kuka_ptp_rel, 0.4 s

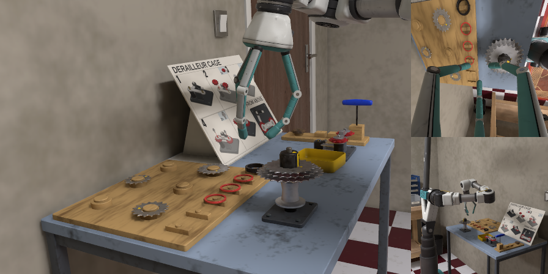R joints 99 42 -78 126 -90 95 116, 413 -65 160, 20 8 -98, -84 53 -13, 50, tips 0 -32 199, 28 16 199, -27 15 199. Torso joints 292. Camera 110 588 322, 51 -83 -23, -86 -51 -7

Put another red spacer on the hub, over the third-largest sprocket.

PTP_REL {A1 -5.27, A2 -3.80, A3 -4.23, A4 -11.35, A5 -3.94, A6 -2.90, A7 -8.25}
GRIP(49.8)
